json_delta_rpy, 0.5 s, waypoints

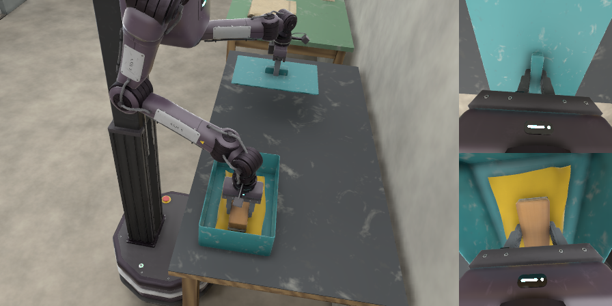R 308 -260 38, -1 0 -100, -100 -3 1, 54. L 353 366 162, 0 0 -100, 3 -100 0, 20. Base. Camera 335 -993 964, -7 72 -69, 98 16 7

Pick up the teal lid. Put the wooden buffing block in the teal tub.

{"right": {"position": {"x": 0.5, "y": 0.2, "z": -5.7}, "rotation": {"roll": 0.0, "pitch": 0.0, "yaw": -0.2}, "grip": 0.68}, "left": {"position": {"x": -0.2, "y": 0.1, "z": 0.5}, "grip": 0.00}}
